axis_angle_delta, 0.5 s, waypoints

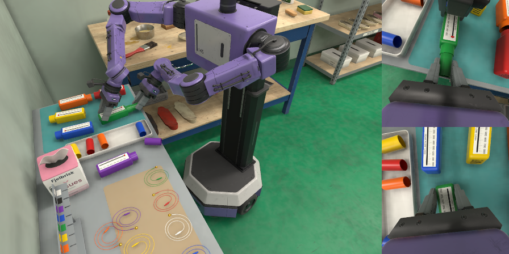R 551 -234 39, 50 -8 -86, -16 -99 0, 44. L 395 -210 25, 72 -11 -68, -15 -99 0, 29. Base. Camera 800 698 779, -45 -57 -69, -77 64 -3

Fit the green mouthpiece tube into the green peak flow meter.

right position: -0.2 0.1 0.0; rotation: 0.29 0.94 -0.16 0.2; gripper: 3.4
left position: 0.7 0.0 0.0; rotation: -0.38 -0.88 0.27 0.2; gripper: 0.0
base: 0.0 0.0 0.0
